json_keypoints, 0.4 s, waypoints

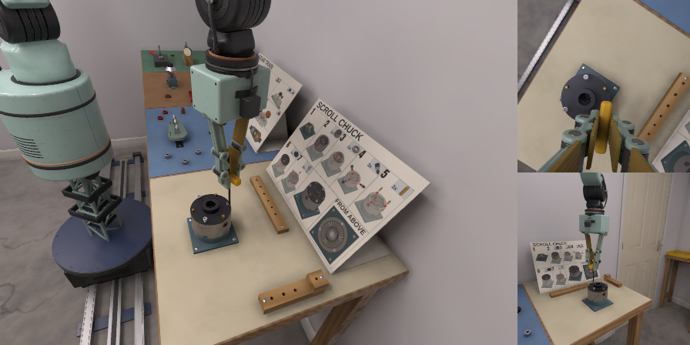R -219 -766 1049, 0 0 -100, 88 -48 0, 14. Base. Camera -640 -920 1419, 77 15 -62, 27 -96 9
{"arm": {"points": [-218.5, -766.6, 1168.6, -233.8, -758.1, 1048.7, -203.8, -774.6, 1048.6]}, "base": [0.0, 0.0, 0.000]}

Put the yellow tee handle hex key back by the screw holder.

{"arm": {"points": [-218.7, -766.3, 1167.6, -228.1, -754.0, 1047.7, -209.8, -778.7, 1047.6]}, "base": [0.1, 0.1, 0.000]}
